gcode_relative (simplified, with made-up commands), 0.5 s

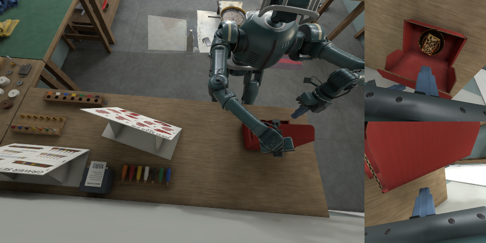R 608 6 205, 0 62 -78, 0 78 62, 0. L 460 76 252, 22 -20 -95, 1 98 -20, 0. Base. Camera 768 -438 906, -38 1 -93, -2 100 2

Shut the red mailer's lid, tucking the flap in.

T1 G91 G1 X-26.6 Y29.1 Z8.8 A0.0 B0.0 C0.0 S0.4
T2 G91 G1 X64.8 Y-14.7 Z20.2 A-6.2 B-6.0 C2.2 S0.0
